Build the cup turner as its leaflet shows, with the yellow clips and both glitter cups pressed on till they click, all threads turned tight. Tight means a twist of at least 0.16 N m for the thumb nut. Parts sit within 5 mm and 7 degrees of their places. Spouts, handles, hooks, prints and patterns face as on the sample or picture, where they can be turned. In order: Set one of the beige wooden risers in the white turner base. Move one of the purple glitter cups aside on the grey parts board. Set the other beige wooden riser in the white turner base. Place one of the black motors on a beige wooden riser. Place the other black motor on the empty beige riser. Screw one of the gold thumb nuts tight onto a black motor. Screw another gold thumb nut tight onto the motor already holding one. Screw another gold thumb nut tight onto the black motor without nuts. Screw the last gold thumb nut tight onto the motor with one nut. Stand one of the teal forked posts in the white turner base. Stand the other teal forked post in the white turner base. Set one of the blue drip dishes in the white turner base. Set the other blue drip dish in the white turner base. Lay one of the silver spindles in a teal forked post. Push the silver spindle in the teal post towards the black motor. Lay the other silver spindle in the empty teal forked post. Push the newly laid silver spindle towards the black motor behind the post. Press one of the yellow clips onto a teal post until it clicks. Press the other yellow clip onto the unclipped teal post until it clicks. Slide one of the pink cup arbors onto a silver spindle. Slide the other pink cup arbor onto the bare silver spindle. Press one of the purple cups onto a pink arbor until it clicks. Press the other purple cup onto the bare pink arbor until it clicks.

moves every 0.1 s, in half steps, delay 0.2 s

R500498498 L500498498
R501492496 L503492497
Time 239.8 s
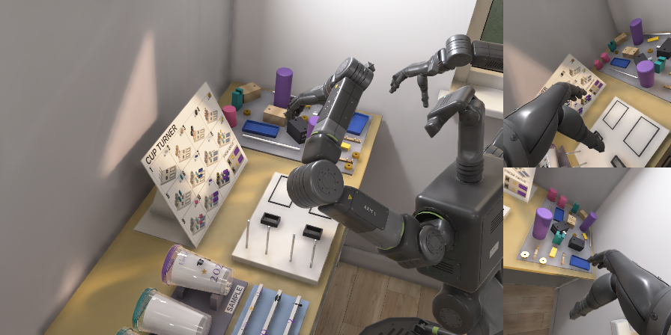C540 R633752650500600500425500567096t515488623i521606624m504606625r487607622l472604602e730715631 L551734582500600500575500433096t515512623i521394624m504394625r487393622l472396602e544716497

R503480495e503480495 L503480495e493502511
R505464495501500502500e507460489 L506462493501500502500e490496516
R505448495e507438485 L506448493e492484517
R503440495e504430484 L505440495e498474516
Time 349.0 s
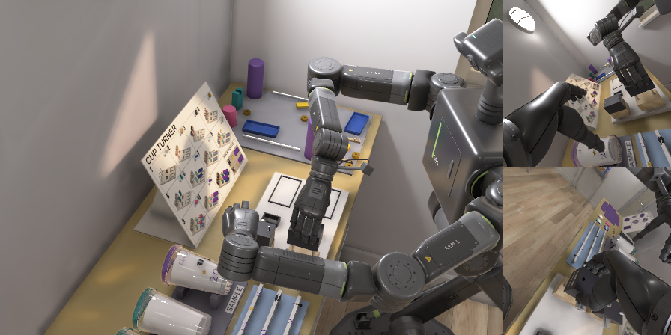C540 R550772518496600501467499405045t515515624i522576625m504576626r487576622l473571609e561722620 L508749488500589545494545411096t515512623i521394624m504394625r487393622l472396602e578726440

R501550502e502524500
R501542502t503543486m500486496
R502530500
R502516500
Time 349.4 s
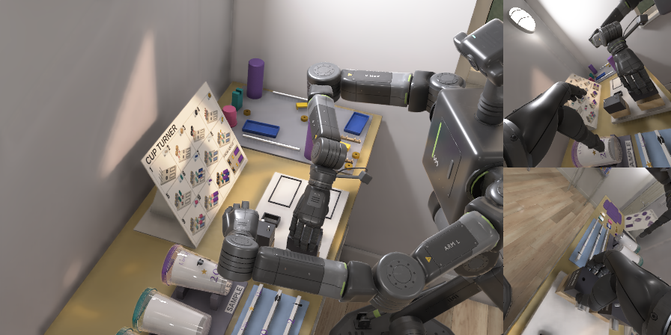C540 R550780518497600501467499405045t515515624i522576625m504576626r487576622l473571609e561726620 L508749488500589545494545411096t515512623i521394624m504394625r487393622l472396602e578726440

hold
R503500503
hold
hold
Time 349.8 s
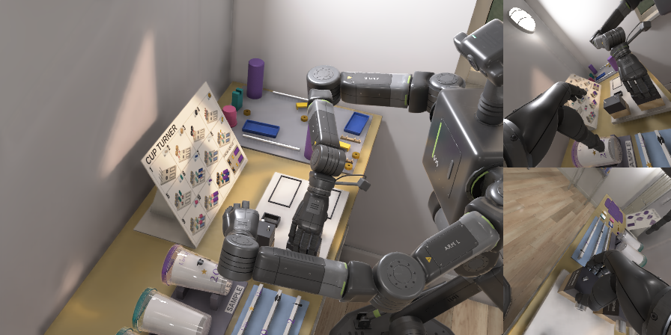C540 R550784518496600501467499405045t515515624i522576625m504576626r487576622l473570609e561728619 L508749488500589545494545411096t515512623i521394624m504394625r487393622l472396602e578726440

R501498502500500500500
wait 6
Rt503543486r501494499l502499500
Rt502531492i499483496m500490497r501496499l501499500
Rt500509499i500495499m500497499r500499500l501500500
R503500503t500499500i500501500m500501500r499501500l500501500
Rt500499500i500501500m500501500r499501500l500502500
Rt500499500i500502500m500502500r500502500l500503500
R501500502500500498500t500498500i500502500m500502500r500503500l500504500
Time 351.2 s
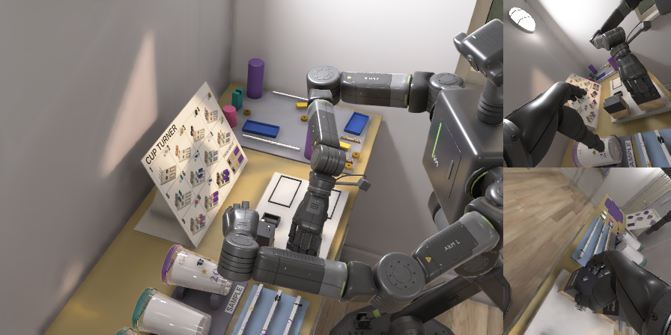C540 R550784518496600501468499405049t516513624i522577625m504577626r487577622l473570609e561728619 L508749488500589545494545411096t515512623i521394624m504394625r487393622l472396602e578726440

Rt500494500i500506500m500506500r500506500l500509500
Rt500491500i500511500m500510500r500511500l499521499
Rt500494500r500508500
Ri499504500m500504500l501508499
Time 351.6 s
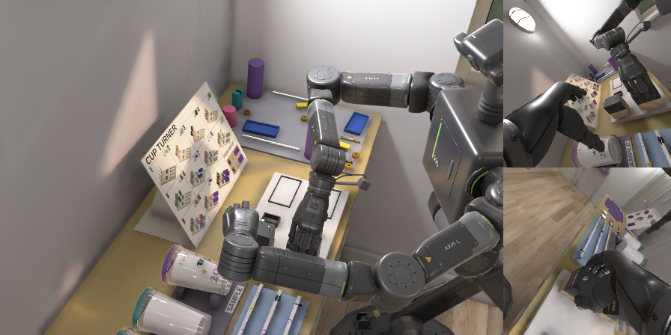C540 R551785518497600501467500405057t515509625i522582626m504582626r487582622l473577609e561728619 L508749488500589545494545411096t515512623i521394624m504394625r487393622l472396602e578726440

Rt500501500l501500500
hold
R502494500i500499500
R502482500
R501468502
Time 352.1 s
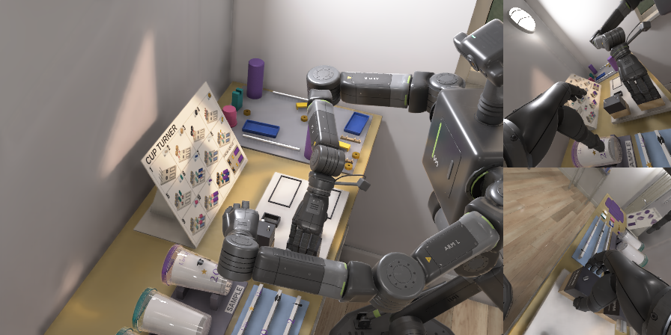C540 R551785518497600501467500405067t515506624i521588626m504588626r487588622l473590609e561728619 L508749488500589545494545411096t515512623i521394624m504394625r487393622l472396602e578726440

R501458502
R501462502
R504474501
hold
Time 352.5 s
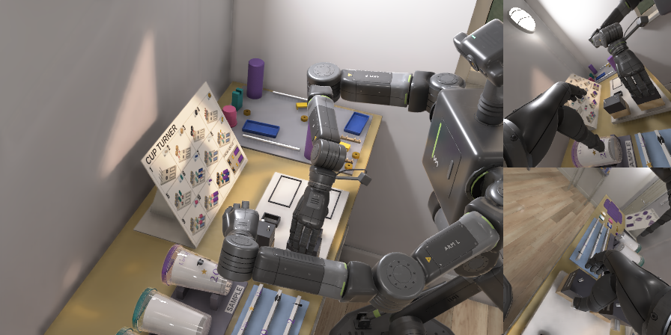C540 R550779518497600501467500405066t515506625i521588626m504588626r487588622l473590609e561726619 L508749488500589545494545411096t515512623i521394624m504394625r487393622l472396602e578726440

hold
R501498502
hold
Rt500499500i500501500
Rt500495501i501506501m500503500r500492499l500497501
Rt500489500i502512500m501510500r501468487l503478501
Rt500485499i502512500m502515500r502456467l506454486
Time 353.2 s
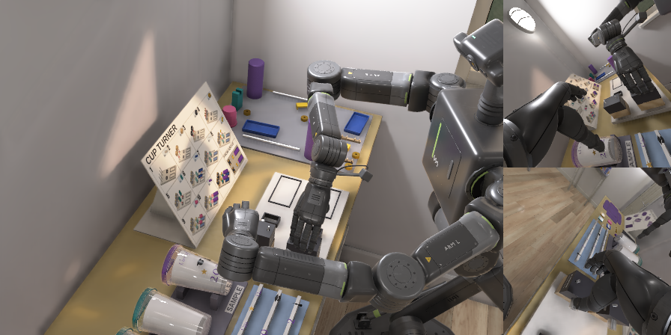C540 R551777518497600501468500405067t515506625i521588626m504588626r487588622l473590609e561724619 L508749488500589545494545411096t515512623i521394624m504394625r487393622l472396602e578726440

Rt500487498i502511498m502515499r503462453l506452462
Ri501507498r502482458l504471453
Rl501493468
Rl499503486
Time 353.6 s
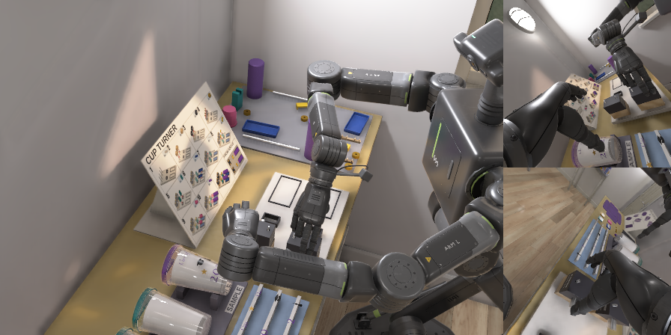C540 R551777518497600501467500405096t515491624i523602625m506602626r489544591l478545596e561724619 L508749488500589545494545411096t515512623i521394624m504394625r487393622l472396602e578726440

Rr500501497l500501496
Lt507496501i500497499m500499500
Rl501500498 Lt537473501i501491496m500491499r500496499
Lt558443487i503475486m500478495r498487495l497496497
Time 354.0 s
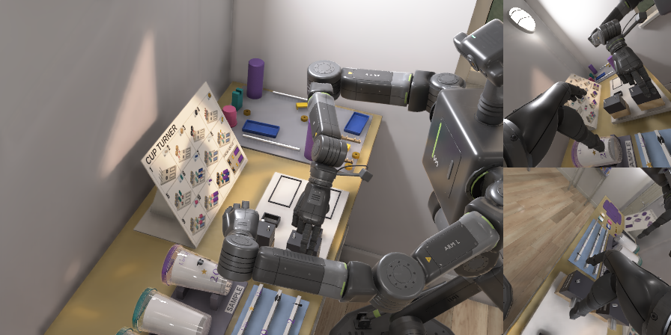C540 R551777518497600501467500405096t515488623i523602626m506606625r490540567l478539562e561724619 L508749488500589545494545411096t515512623i521394624m504394625r487393622l472396602e578726440

Lt551418467i505469479m500461483r496472485l494491493
Rl500500499 Lt512411453i505470475m500464479r496469480l490484486
Lt487436462i503484485r497478484l491484485
Li501496496m501491491r499491492l494492492
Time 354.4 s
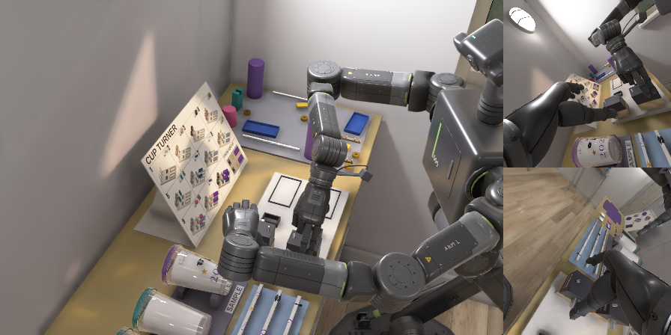C540 R551777518497600501467500405096t515488623i523602626m506606625r490541566l479539561e561724619 L508749488500589545494545411075t572462613i524373613m504371620r486379616l470394601e578726440

Lt488491496i499502502m500499499l497497497
Lt495506506i493527521m500522515r500510508l499501500
Lt492521512i490559528m499576518r502552520l502523512
Lt482535511i492580521m501602483r505591497l510563506
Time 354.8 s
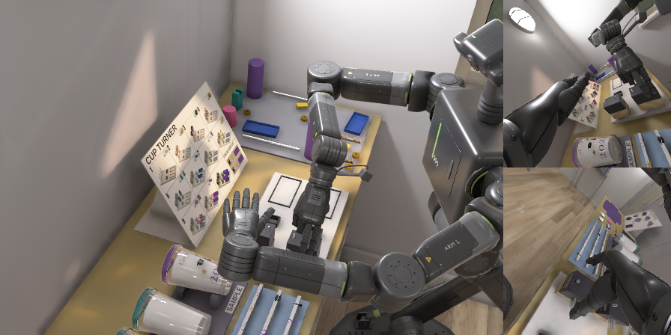C540 R551777518497600501467500405096t515488623i523602626m506606625r490541566l479539560e561724619 L508749488500589545494545411030t561399576i526359601m504348603r483358601l462382592e578726440

Lt470544501i497564507m503581455r507587459l515576477
Lt471538494m502536454r506550447l512553456
Lt481525495
Lt490511496i500503499m500501494l503501483
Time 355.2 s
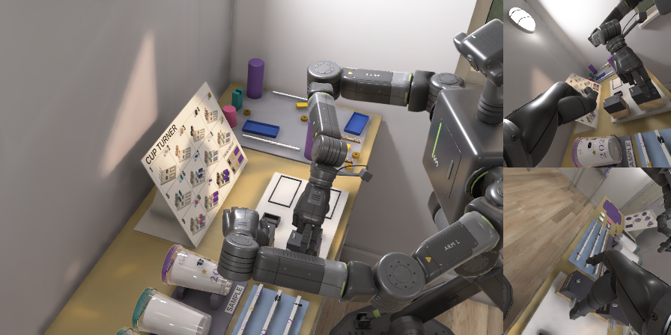C540 R551777518497600501468500405096t515488623i523602626m506606625r490541566l479539560e561724619 L508749488500589545494545411000t542431588i516435628m505450597r488447602l470443599e578726440

Ri500502499m500498500 Li500503499r500500497
R501484502t500505501i500496499m500493500 Lt498501497i500505498
R501462504t500511501i500491499m500487500
R500434518500502500500t500511501i500492499m500487500 Li501504499
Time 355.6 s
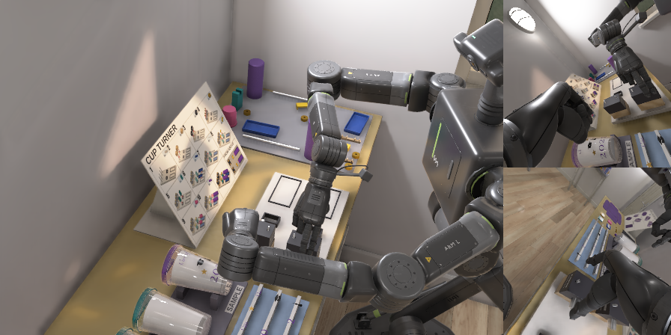C540 R551777518497600501468500405096t515488623i523601626m506606625r490541566l479539560e561724619 L508749488500589545494545411000t522455582i517448626m506457575r490460567l477461560e578726440

R496416542500504500500t500513500i501490499m500487500 Li501503499
R494424572500506500500t500512500i500488500m500488500e524454567
R489450600498508500500t500512500i500486500m500488500 Li500499500
R487478618500510500500t500512500i500487500m500488500 Li499500500
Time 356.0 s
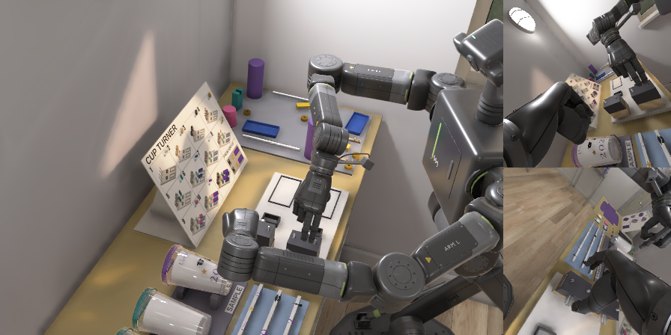C540 R550767521497600501466500406076t515500624i523591625m506591625r490541566l479539560e562719622 L508749488500589545494545411000t521455580i518453624m506457575r490460567l478461560e578726440

R488494624500512500500t500511500i500495500m500494500 Li500501500
R488502624500512498500t500508500i500495500m500496500
R488504624500512498500t500503500m500497500e575504593 Li500500501
R486506624500510498500t500498500i500500501m500500501e582502591 Li499498501
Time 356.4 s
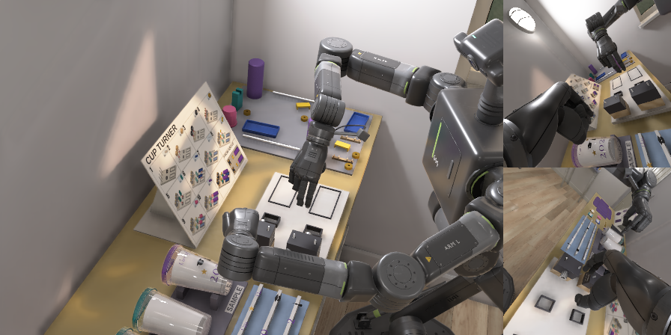C540 R547761541497600501461499408046t515515624i524576625m506577625r490541566l479539560e571716641 L508749488500589545494545411000t521455580i517453624m506457575r490460567l478461560e578726440

R488504622500510500500t500509498i500496499m500495499r500500499l500500498e586502581
R488506624500510500500t500502500i500499500m500499500r500499500l500500499e588506572 Li500499500
R486502624500512500500t500510499i500495499m500495499r500500499e591504566
R488506622500512498500t500497501i500502501m500501501r500500501e588504555
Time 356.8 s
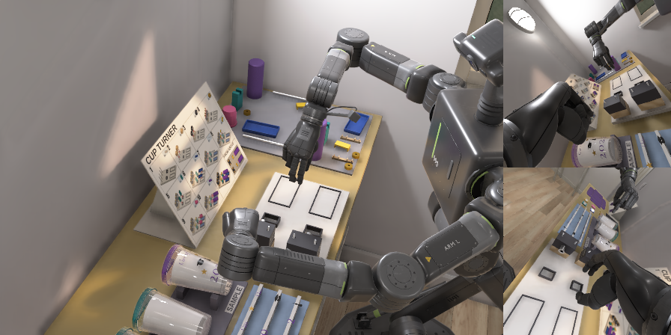C540 R545762565497600500454499411041t515518624i524574625m506575625r490541566l479539560e586717659 L508749488500589545494545411000t521456580i517452624m506457575r490460567l478461560e578726440

R490504623500512498500e586502546 Li500501500
R494504622500510498500 Li500502500
R498504623500510500500 Li500501500
R502504624500512500500 Li500499500
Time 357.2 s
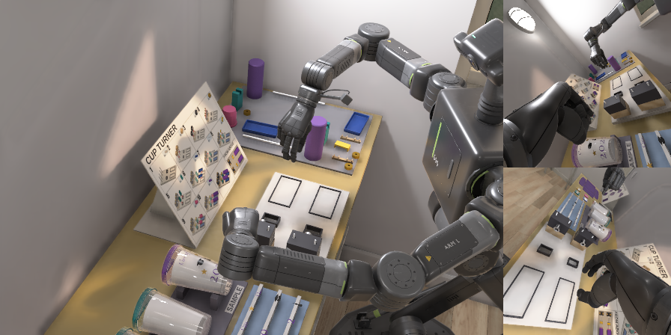C540 R542763589498600500447499415036t515522624i524573625m506573625r490540566l478539559e603717670 L508749488500589545494545411000t521456580i517452624m506457575r490460567l478461560e578726440

R509504621500512498500
R513504620500512498500
R517504623500512498500
R522504620500512500500 Li500498501
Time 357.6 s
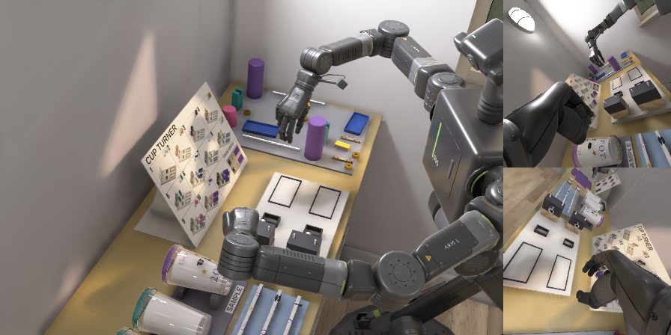C540 R542764612498600500441499419039t515520625i523574626m506574626r490540566l478539559e619717676 L508749488500589545494545411000t521456580i518454624m506457575r490460567l478461560e578726440

R528504619502512500500
R530504618502512500500
R533504616500512498500
R533504616500512498500e549500501
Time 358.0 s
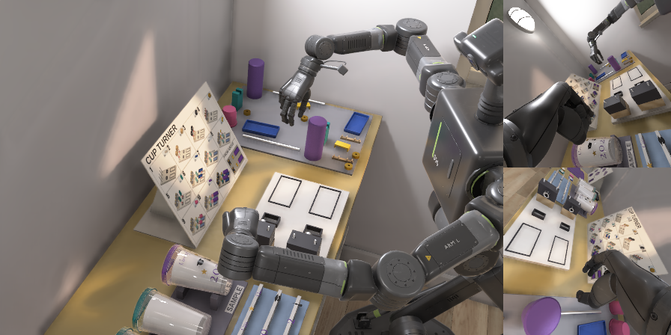C540 R546765636499600500435499424039t515520625i523574626m506574626r490540566l478539559e634716678 L508749488500589545494545411000t521456580i518453624m506457575r490460567l478461560e578726440

R534506619500512498500e543506500
R533504616500512500500
R532504618500514500500
R533512614500512498500
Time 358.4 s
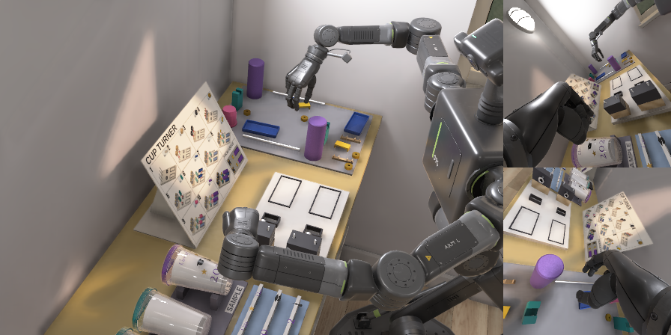C540 R551767658499600500429499429039t515520625i523574626m506574626r490540566l478539559e644716679 L508749488500589545494545411000t521456580i518452625m506457575r490460567l478461560e578726440

R532524610500512498500
R527546595500510498500
R520570572502508500500
R512588544502504500500
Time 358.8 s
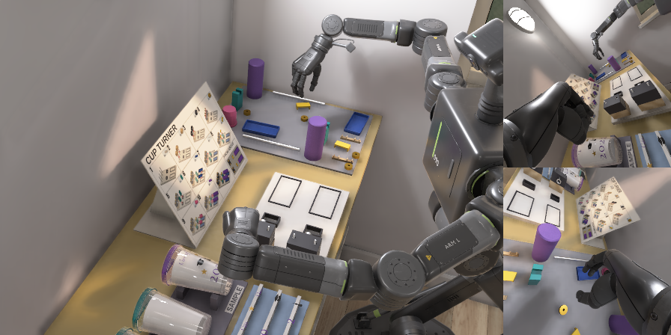C540 R557769681500600499424499435039t515520625i523574626m506574626r490540566l478539559e647716678 L508749488500589545494545411000t521456580i518452625m506457575r490460567l478461560e578726440

R507596522
R504592507
R502576499
R500548498
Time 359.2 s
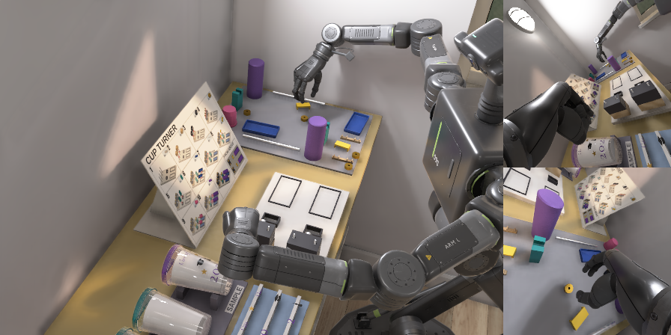C540 R560785692500600499421499438039t515520625i523574626m506574626r490540566l478539559e644716679 L508749488500589545494545411000t521456580i518452625m506457575r490460567l478461560e578726440

R500520498
hold
hold
hold
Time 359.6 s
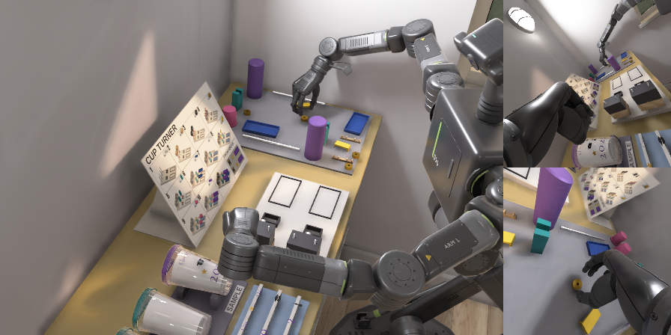C540 R560796692500600500421500438039t515520625i523574626m506574626r490540566l478539559e640717679 L508749488500589545494545411000t521456580i518452625m506457575r490460567l478461560e578726440

hold
R501496496
R499496494
hold
hold
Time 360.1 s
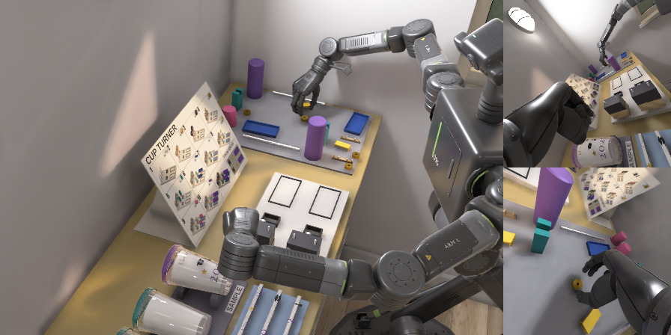C540 R560796692500600500421500438039t515520625i523574626m506574626r490540566l478539559e641717679 L508749488500589545494545411000t521456580i518452625m506457575r490460567l478461560e578726440

hold
R503514497
R505532497
R504542499
R502538500
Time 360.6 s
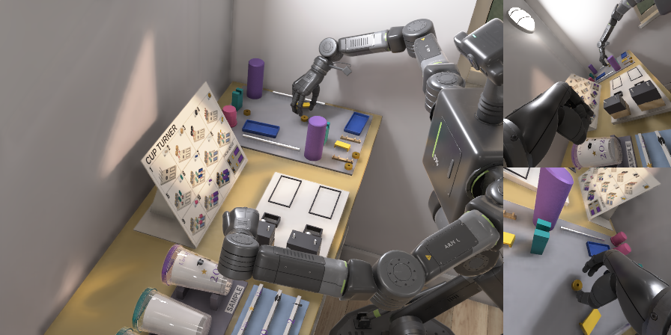C540 R560797691500600500421500438039t515520625i523574626m506574626r490540566l478539559e640717679 L508749488500589545494545411000t521456580i518452625m506457575r490460567l478461560e578726440

R500524498
hold
hold
Rt500504500i500496500m500497500
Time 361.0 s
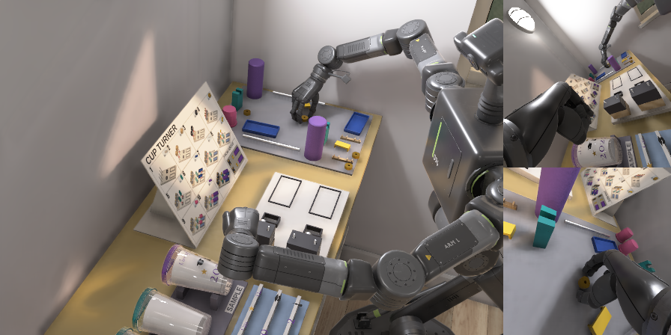C540 R560804691500600500421500438039t515520625i523574626m506574626r490540566l478539559e637718679 L508749488500589545494545411000t521456580i518452625m506457575r490460567l478461560e578726440

R502498499t500509500i500491500m500491500
Rt500513500i500487500m500487500
Rt500513500i500488500m500488500
Rt501517496i499492498m500493497r500500499
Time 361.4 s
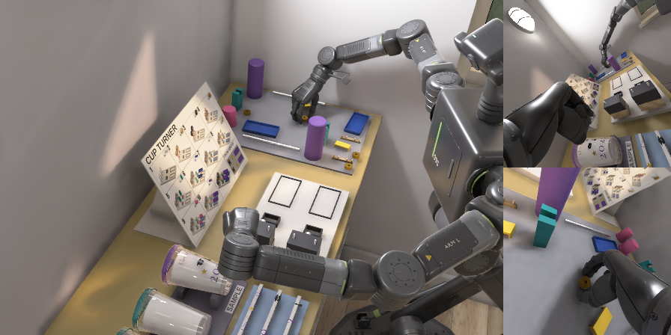C540 R561804691500600500421500438031t515523625i524569626m506568626r490540566l478539559e637718679 L508749488500589545494545411000t521456580i518452625m506457575r490460567l478461560e578726440

Rt503531487i498486494m499487493r500500497l501501498
Rt504538482i497484493m499484491
Ri497483493r500500497l501501497
Rt504536483i497481492m500482491r500500497
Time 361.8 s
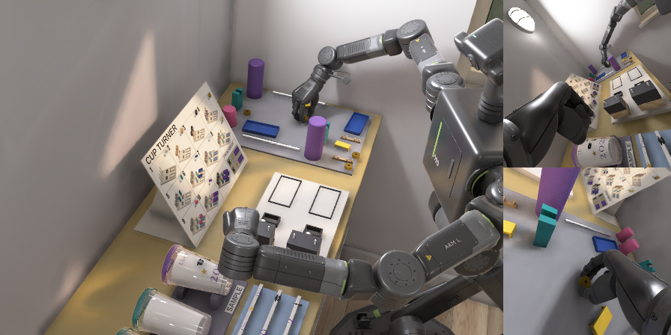C540 R561805691500600500421500438016t516531624i524561625m505562625r490540565l479539558e637718679 L508749488500589545494545411000t521456580i518452625m506457575r490460567l478461560e578726440

Rt504536482i497480491m500481490r500500497l500500498
Rt504534483i497481492m500482491r500500497l500500498
Rt503533484r500500497l500500498
R499484496t503531486i497482493m502484493l500501498 L510504502
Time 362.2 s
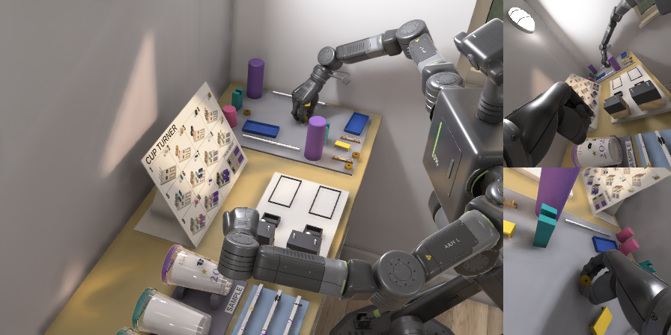C540 R560805691500600500421500438014t516532624i524561625m504562624r490540561l479540555e637718679 L508749488500589545494545411000t521456580i518452625m506457575r490460567l478461560e578726440

R498464491r500501497l500501498 L524512514502498499500
R484448470 L545526527504494499500
R467448437t502529487i496483493m500484492l500501498 L568538542506492499500
R451456409500498500500t502528488i496484493m500485492r500501499 L583548550507490497500
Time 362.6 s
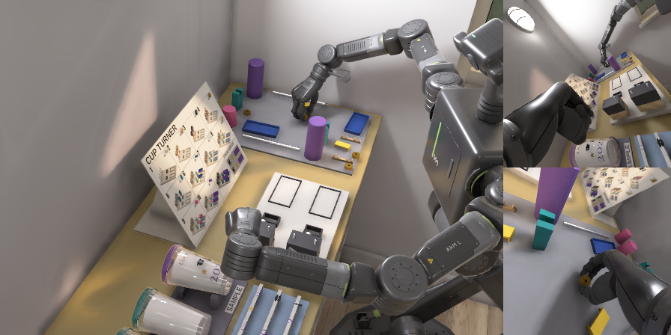C540 R560801691500600500421500438014t516532624i525561625m506562625r490541558l478541553e638718679 L511750490500589545495545411000t521456580i518452625m506457575r490460567l478461560e580727438

R444466395t502526489i496485494m500486493 L589552558507490497500e569540442
R440474394500498500500r499501499 L587552559507490497500e565532451
R440478394500498500500r499501499 L587552559507490497500e558528460
R439478391t503528488m499485493 L587552557509490496500e557530468
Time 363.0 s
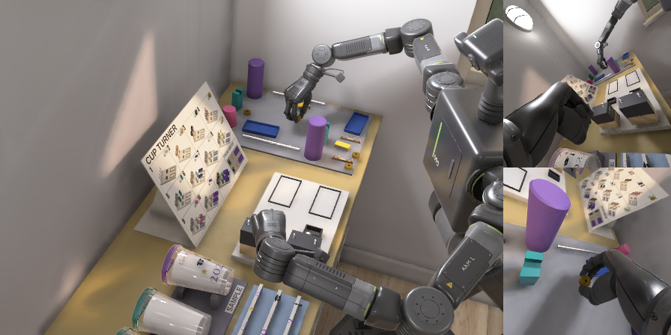C540 R551794674500600500422500438015t515532624i525561625m507562625r490542557l478542551e639717679 L526760500498588548501548412000t521456580i518452625m506457575r490460567l478461560e592736427

R441476392500498502500t503529488i496485494r500501499 L584554554509490496500
R440476388500498502500t503530487i496484493m499484492 L570556545507492497500
R439476390500498500500 L541558526
R441478390500498500500 L515552507
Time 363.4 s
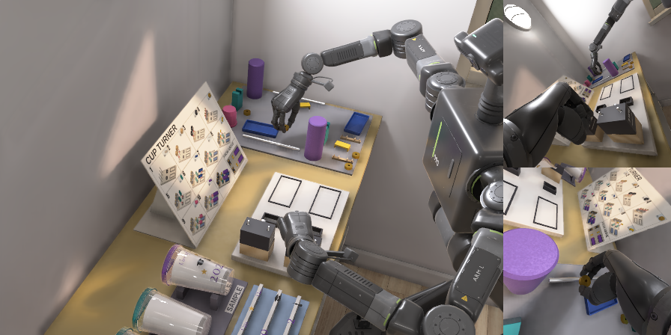C540 R539790654500600500423500437015t515532624i525561625m506562625r490543556l478542551e631718678 L541770512497585552508552415000t521456580i518452625m506457575r490460567l478461560e602742420

R444476388500496500500t504531486e426500483 L502540500
R448478385i495484493e425496479 L500528498
R455476385i495483493m499483492e422494474 L500520498
R461476384500498500500t505532486e425496470 L500514498
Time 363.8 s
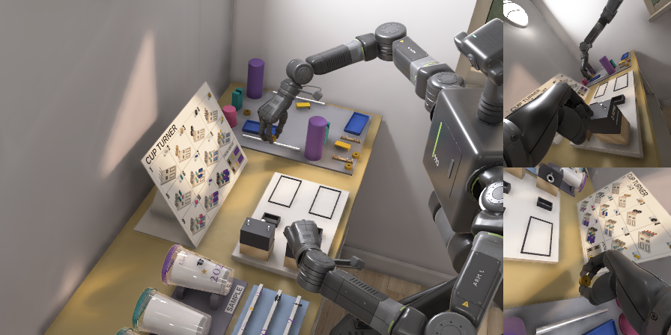C540 R528786632500600500424500435014t515532624i525561624m506562625r490543556l478542551e618719676 L545779514496585553509553416000t521456580i518452625m506457575r490460567l478461560e606746420

R464476381e424492466
R468476380500498502500t505533484i497481492m501483491
R472478381500498502500 Li499502499
R477478378
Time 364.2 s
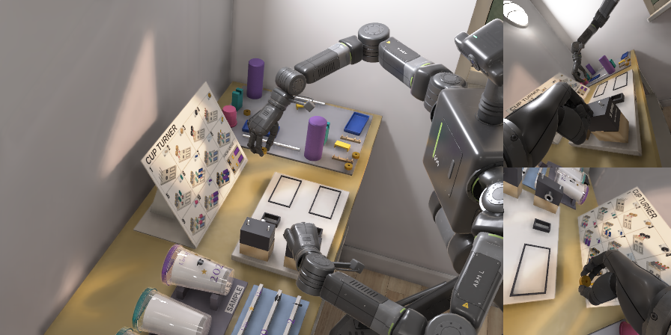C540 R521782610500600500425500434014t516532624i524561625m504561625r490543556l478542551e603718670 L545780514496585553509553416000t521456580i518451625m506457575r490460567l478461560e606748421

R481478377500498500500t503533485m499484492
R486478376500498500500
R488476376e429486434 Li499500500
R487478378500498500500t504532486i495482493e429484426
